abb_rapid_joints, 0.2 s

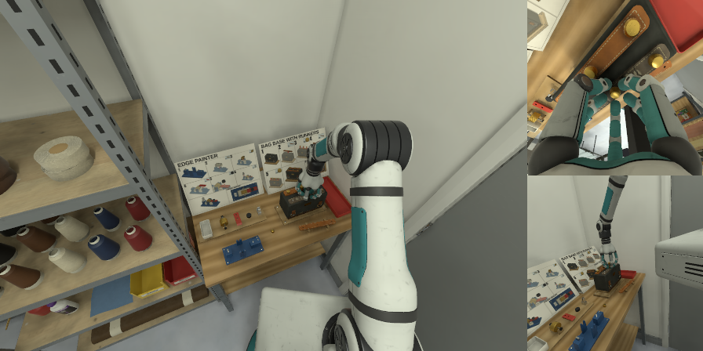R joints -6 45 94 0 41 166, 630 60 167, 0 0 -100, -94 -34 0, 28, tips 0 -22 147, 21 -7 147, 13 18 147, -12 18 146, -21 -6 147. Torso joints 829. Base. Camera 22 197 953, 66 8 -75, 12 -99 0
MoveAbsJ [-5.9,44.7,94.1,0.1,41.2,165.8], vmax, fine, tool0;
g_MoveTo 27.7;
Set_thumb [0.0,-22.1,147.0];
Set_index [20.7,-6.8,146.7];
Set_middle [12.9,17.7,146.8];
Set_ring [-12.4,17.6,146.3];
Set_little [-20.7,-6.3,146.6];
Set_torso [828.6];
Set_base [0.0,0.0,0.0];

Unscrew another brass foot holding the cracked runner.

MoveAbsJ [-5.9,44.7,94.2,0.1,41.2,165.8], vmax, fine, tool0;
g_MoveTo 23.0;
Set_thumb [0.0,-18.1,147.0];
Set_index [17.7,-5.8,146.7];
Set_middle [10.9,14.7,146.8];
Set_ring [-11.4,14.6,146.3];
Set_little [-17.7,-5.3,146.6];
